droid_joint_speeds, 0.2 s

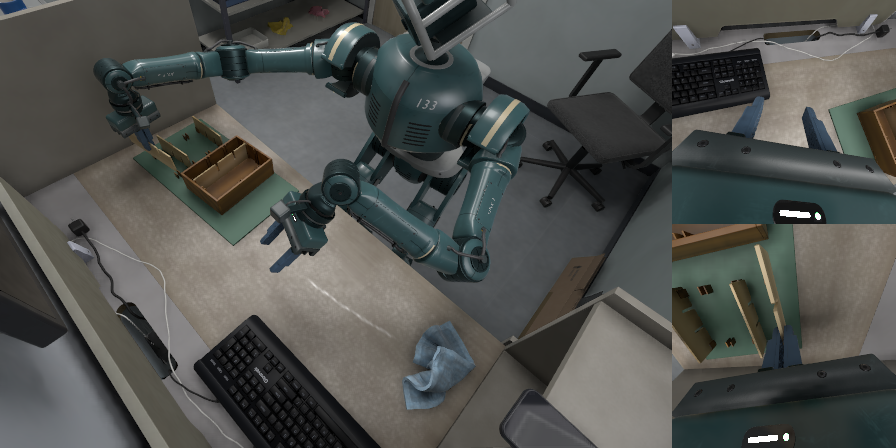R joints 77 53 -55 52 -112 104 -102, 535 -521 109, 0 -1 -100, 100 9 0, 3. L joints 76 19 -53 94 -127 90 32, 579 28 219, 56 -29 -77, -46 -89 0, 55. Torso joints 261. Base. Camera 767 301 812, -46 -32 -83, -65 76 6

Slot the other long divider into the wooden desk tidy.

[0.27, 0.02, 0.00, 0.18, 0.05, 0.37, -0.18, 1.00, 0.00, 0.00, 0.00, 0.00, 0.00, 0.00, 0.00, 0.50, 0.000, 0.000, 0.000, 0.00]
